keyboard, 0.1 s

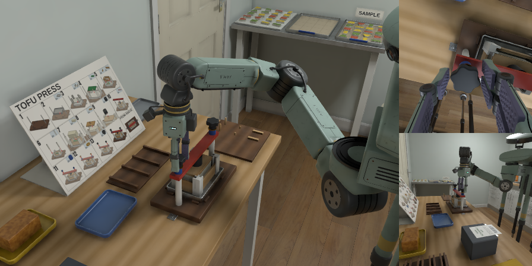R -48 625 850, 0 100 0, 19 0 98, 47. Base. Camera 802, 1 54 84, 100 -1 0

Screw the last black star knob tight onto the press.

> q12
